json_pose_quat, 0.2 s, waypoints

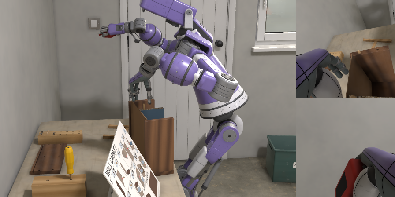R 557 -324 453, 67 -66 -34, 73 66 16, 33, tips -4 21 121, 21 65 124, 4 74 126, -16 67 122. L 236 374 287, -7 -2 -100, -81 59 5, 71, tips 15 -4 125, 24 -89 126, 6 -90 125, -10 -40 66. Base. Camera -37 1981 791, 15 -94 -29, -99 -15 -1
{"right": {"position": [0.557, -0.324, 0.453], "rotation": [0.548, 0.374, 0.729, -0.168], "gripper": 0.033, "thumb": [-0.004, 0.021, 0.121], "index": [0.021, 0.065, 0.124], "middle": [0.004, 0.074, 0.126], "ring": [-0.016, 0.067, 0.122]}, "left": {"position": [0.236, 0.374, 0.287], "rotation": [0.035, 0.454, -0.890, -0.008], "gripper": 0.071, "thumb": [0.015, -0.004, 0.125], "index": [0.024, -0.089, 0.126], "middle": [0.006, -0.090, 0.125], "ring": [-0.010, -0.040, 0.066]}, "base": [0.000, 0.000, 0.000]}

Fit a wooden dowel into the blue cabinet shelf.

{"right": {"gripper": 0.018, "thumb": [0.010, 0.069, 0.101], "index": [0.020, 0.040, 0.113], "middle": [0.005, 0.056, 0.120], "ring": [-0.013, 0.061, 0.121]}, "left": {"position": [0.245, 0.367, 0.287], "gripper": 0.070, "middle": [0.006, -0.089, 0.126]}}
